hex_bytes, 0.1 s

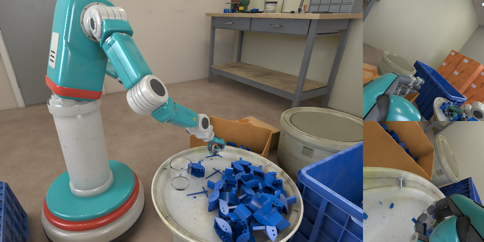R 120 458 669, 6 99 -10, 83 0 55, 0, tips 10 25 72, 12 35 73, 4 29 45, -6 26 41, -14 27 37. L -156 278 991, 37 -2 -93, -93 2 -37, 63, tips 10 8 81, 14 -69 82, 3 -70 83, -8 -70 80, -19 -69 68. Camera 794, 0 44 90, 100 0 0

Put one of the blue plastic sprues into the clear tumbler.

7ED7CE7A67B9810825FE1800800800800800800800800800800800800800800800800800800800800800000800800800800800800800800800800800800800800800
